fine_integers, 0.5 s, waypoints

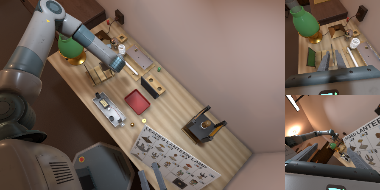R 365 -82 1094, 13 99 4, 51 -3 -86, 128. L 437 583 954, -5 64 -77, 100 8 0, 24. Base. Camera 334 -27 1927, 19 29 -94, 89 -46 3
36532,-8228,109370,-15204,-3103,-5314,12800,43668,58339,95383,-17378,-18768,-6342,2450,0,0,0

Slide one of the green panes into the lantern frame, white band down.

36561,-8265,109352,-15194,-3097,-5315,12800,43151,61254,88794,-17243,-18834,-6309,2450,-5,13,-1
